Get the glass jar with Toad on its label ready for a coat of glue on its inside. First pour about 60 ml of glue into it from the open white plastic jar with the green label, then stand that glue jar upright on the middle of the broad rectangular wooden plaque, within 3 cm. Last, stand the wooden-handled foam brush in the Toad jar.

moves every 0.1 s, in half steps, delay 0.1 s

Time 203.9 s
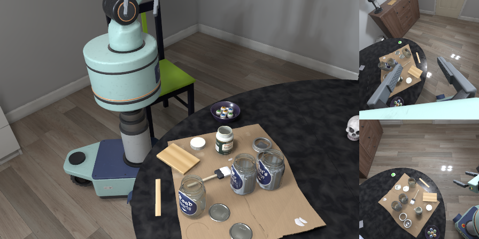C539 R465592494493562422400500508080e494550632

hold
R504504499500498500500
R509512495500496500500
R520528489500490500500
R528544484503484501500
R543564477503478501500
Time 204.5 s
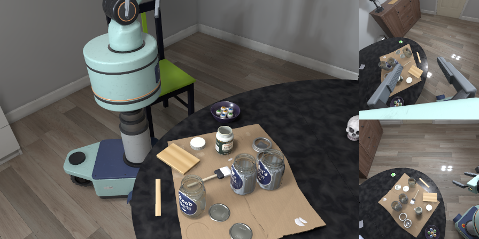C539 R466594493495562422400500506080e492549632

R556582471503472501500e408416446
R556582473503472501500e395412432
R546568479503476501500e394420428
R534552487503482501500
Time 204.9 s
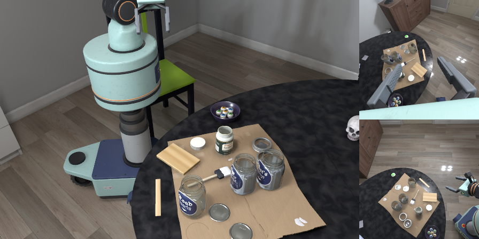C539 R475607489506564423400499492080e479536624

R530542490502484499500
R526540489502486499500
R526542489503486501500e334446380
R526542489503484501500e347466374
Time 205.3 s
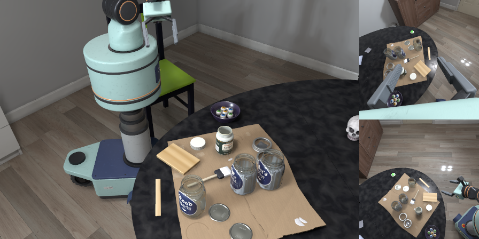C539 R480615487513564425402499481080e458524610

R530538490502484499500e350486364
R527538491502484499500e357502360
R527540491502486499500e376516362
R528546491501484502500e407528371
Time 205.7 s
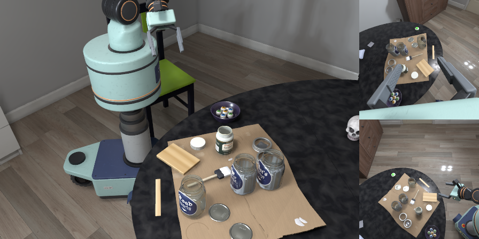C539 R485622485520565427404498473080e432520587

R540562487503478501500e432542365
R549584484503470501500e441560342
R559604482504464501500e448582323
R565614485504462501500e455600321
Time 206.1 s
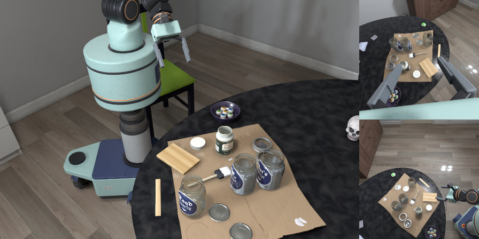C539 R492632483528567431408498461080e418526563

R559618489504460501500
R563618492504458501500
R563620494505458503500
R560620497505456503500
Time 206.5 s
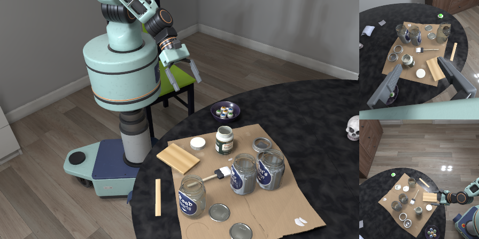C539 R502652481542569441419498441080e412544534

R555618501504458501500
R547616501504458501500
R540604501503464501500
R529588499503468501500
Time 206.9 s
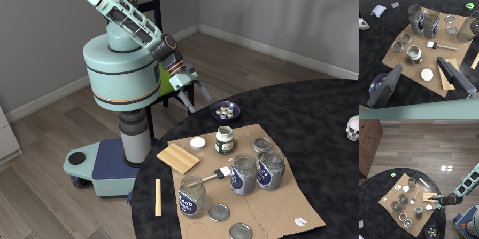C539 R512673481554571455437499423080e412564515

R519564500503476501500
R512544498503484501500
R509524501
R504510501500496500500
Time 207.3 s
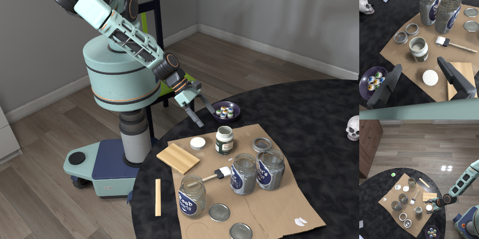C539 R517687481560572466450500413080e413577508

R498502501
hold
hold
hold
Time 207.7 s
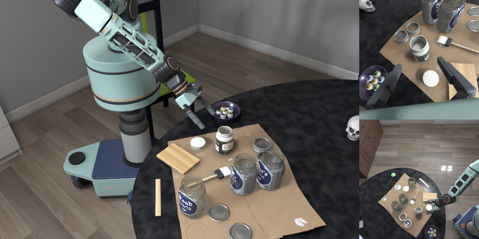C539 R517687481561572466451500413080e413578507

hold
hold
R503498501
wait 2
R500498500
hold
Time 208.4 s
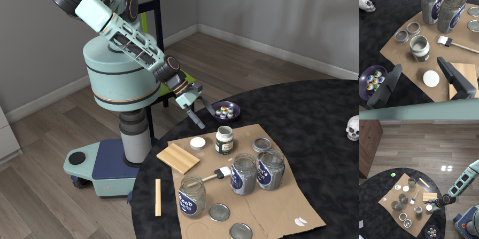C539 R517687481561572466451500413080e413578507

hold
R503506497
R510514492
R520526483
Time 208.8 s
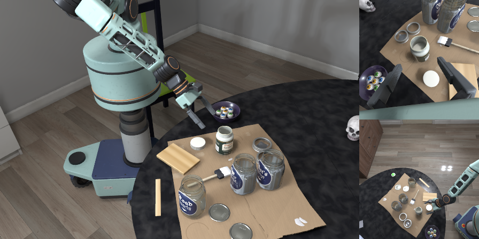C539 R517687481561572466451500413080e413578507

R530538475
R541550470
R550558467
R550560467
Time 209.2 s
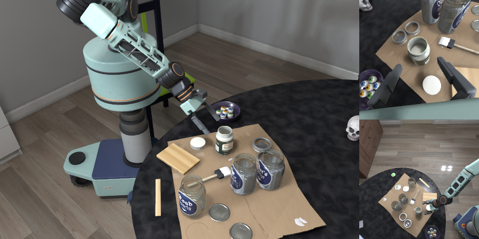C539 R523694476561572466451500413080e420587503

R547558470
R541548476
R532538481
R521526487
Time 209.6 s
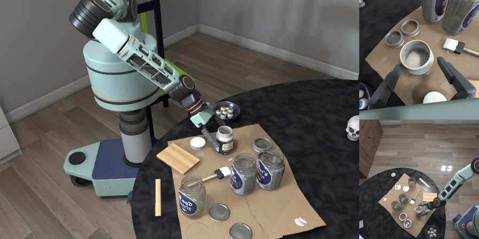C539 R530703472561572466451500413080e426594500

R512516492
hold
R504502499
hold
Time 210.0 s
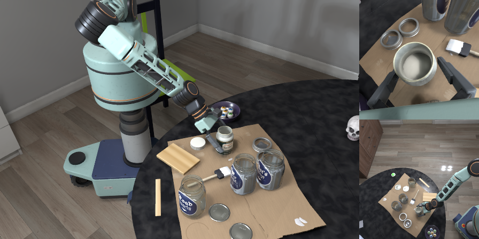C539 R533707470561572466451500413080e429598499

R500500500500500500478
hold
hold
hold
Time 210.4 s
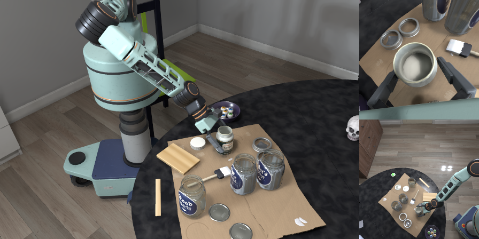C539 R533707470561572466451500413079e429598499

R500498500
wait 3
R500490500
R500482500
R499464496500502500500
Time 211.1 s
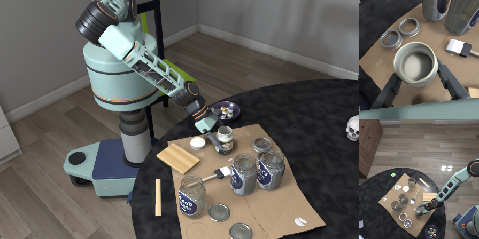C539 R533707470560572466451500413062e429597499

R497450491500506500500
R493428479502510499500
R487414466504516499500
R480404447506524498500
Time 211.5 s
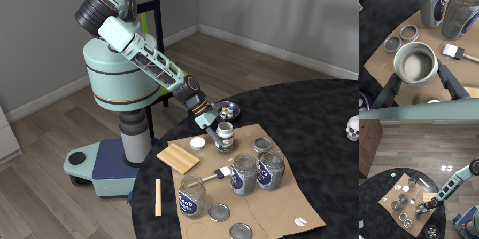C539 R533698468559572464448500415062e430587502

R475406432506532498500
R473414418506540498500
R470426411506542498500
R467442406508544497500
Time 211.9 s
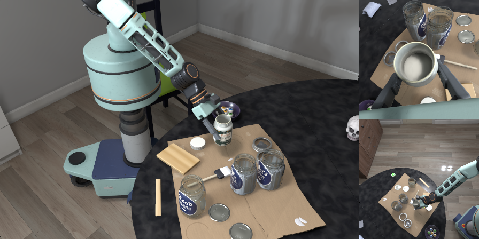C539 R529684458554573458435504424062e433575508

R464458404508546497500
R464478404508546497500
R465496406506546498500
R467514412508544497500
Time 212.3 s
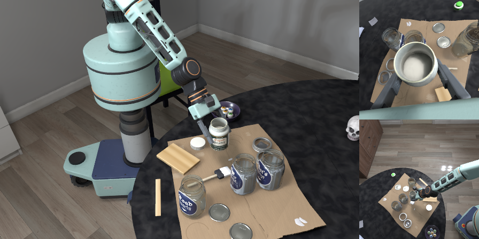C539 R524676442542575448418508444062e443566513

R469524418511540494500e553532493
R473528431514534491500e516544478
R478528446519526487500
R481516462524518484500
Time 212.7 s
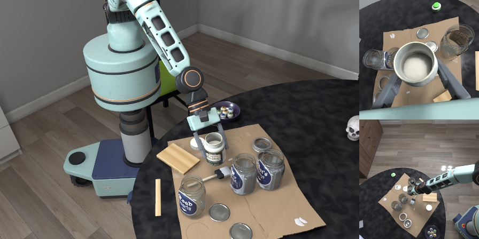C539 R519680426531577445406514468062e451573511

R488504477529510478500
R491494486528506476500
R493490492525502479500
R494488496518500484500
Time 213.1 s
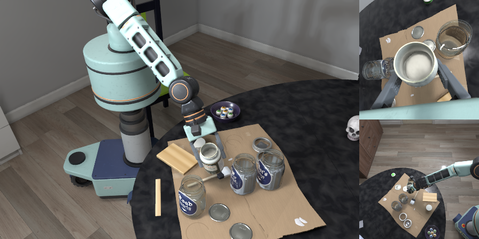C539 R517682422535581454406527478062e438582505

R497490497511498488500
R496494499
hold
hold
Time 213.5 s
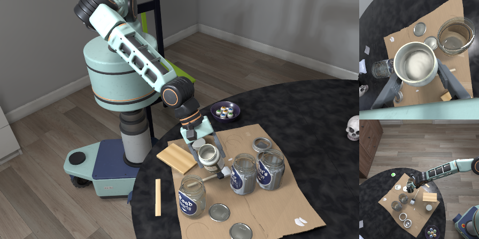C539 R516681421542582461409537480062e429588502

hold
hold
hold
hold
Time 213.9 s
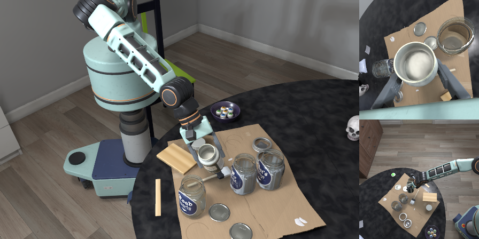C539 R516681421542582461409537480062e428588502

R504498501
hold
R504498499
hold
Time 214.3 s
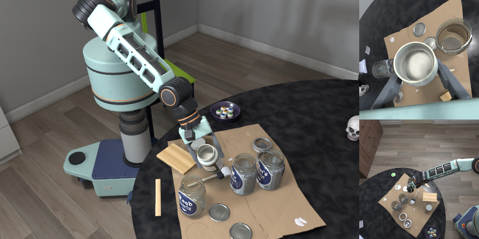C539 R516681421542582461409537480062e429588502

R503498501
R501498502
R498498501
hold
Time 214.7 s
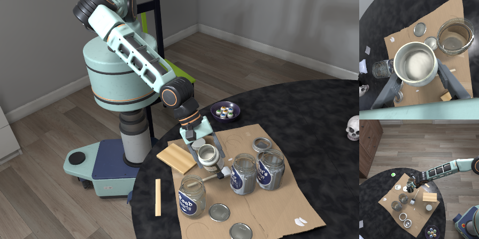C539 R516681421542582461409537480062e429588502

hold
hold
hold
hold
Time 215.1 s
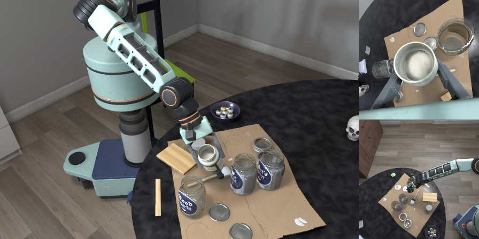C539 R516681421542582461409537480062e429589502

R501498502
hold
hold
hold
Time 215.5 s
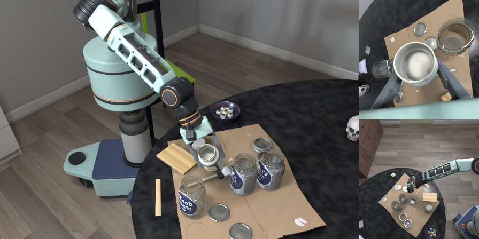C539 R517681421542582461409537480062e429588502

hold
hold
hold
hold
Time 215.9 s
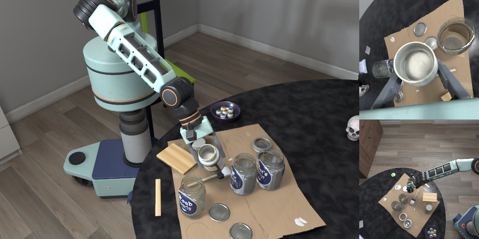C539 R517681421542582461409537480062e429588502

hold
hold
hold
R496498499
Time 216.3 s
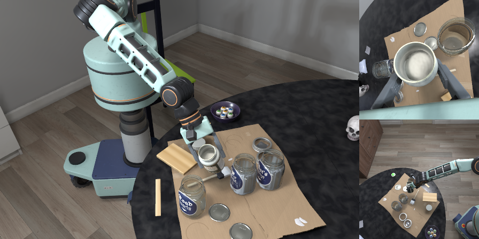C539 R517681421542582461409537480062e429588502

hold
R496498499
R503498503
R505498503
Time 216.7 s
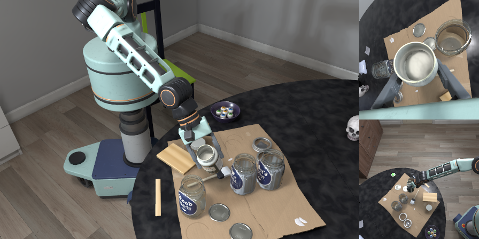C539 R515681421542582461409537480062e429589502

hold
hold
hold
hold
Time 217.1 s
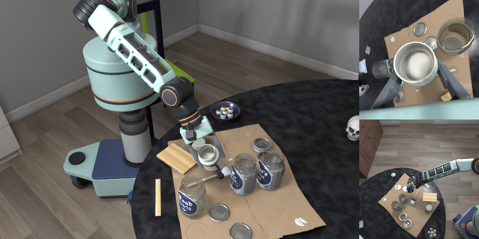C539 R517681421542582461409537480062e429589502

R497498499
hold
R498498501
hold
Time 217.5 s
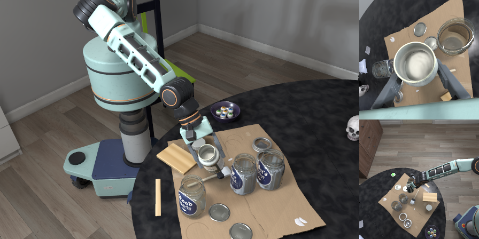C539 R516681421542582461409537480062e429589502

hold
hold
R498498501
hold
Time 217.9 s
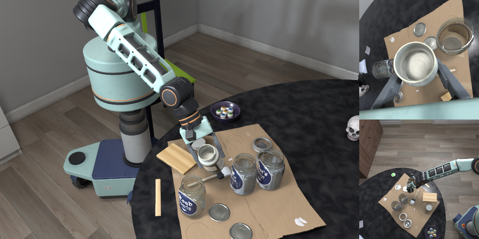C539 R516681421542582461409537480062e429588502

hold
R499496498503500497500
R497494497508500493500
R494490494515502489500
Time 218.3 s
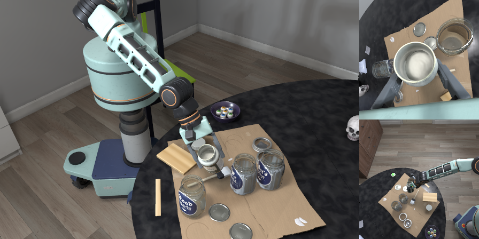C539 R516681421542582461409537480062e429589502

R491486490522500482500
R490482489526500477500
R486480484531500473500
R486478484534500470500
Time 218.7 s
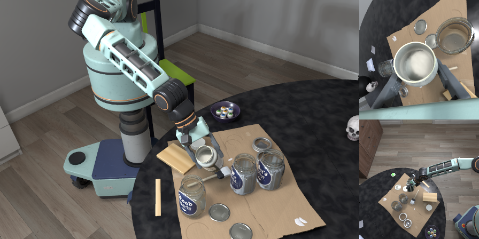C539 R515679420549582470413546485062e422597499

R487478485534500470500
R488482489532500470500
R491486492530500471500
R497490497527500474500
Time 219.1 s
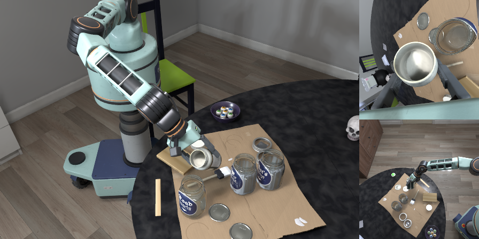C539 R513676417562577486422562496062e417610497

R499494498526500477500
R503496501523500480500
R503500501523500480500
R501502502523500480500e522564497
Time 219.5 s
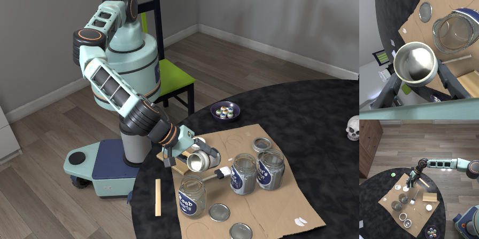C539 R512674416573569498432573507062e419619497

R498502501523500480500
R499502503522500482500
R501500502520500483500
R501496502516500486500
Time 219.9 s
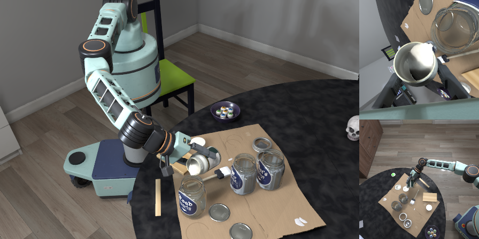C539 R512675416580560507440578518062e423629497

R500496500513500489500e530524501
hold
R500496500503500497500
hold
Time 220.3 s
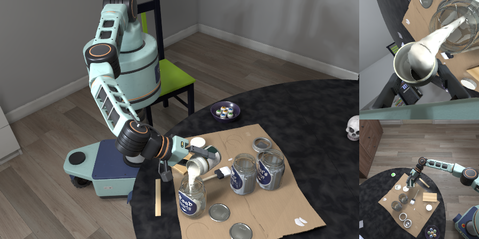C539 R513675417584553512446580524062e428633497

hold
hold
hold
hold
